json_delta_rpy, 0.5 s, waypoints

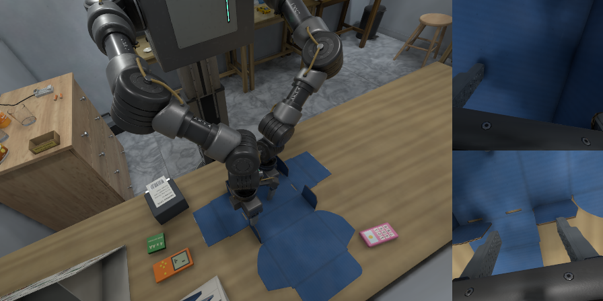R 571 -120 99, 0 0 -100, 100 3 0, 73. L 470 -7 15, 3 -17 -99, -100 -5 -2, 110. Base. Camera 849 -246 762, -62 21 -76, 43 89 -11

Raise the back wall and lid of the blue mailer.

{"right": {"position": {"x": 20.7, "y": -0.2, "z": -52.1}, "rotation": {"roll": 0.0, "pitch": -0.5, "yaw": 0.7}, "grip": 1.00}, "left": {"position": {"x": 1.3, "y": 0.3, "z": -6.2}, "rotation": {"roll": -0.2, "pitch": 1.5, "yaw": -0.3}}, "base": {"forward": -0.1, "left": 0.0, "turn_left": 0.0}}
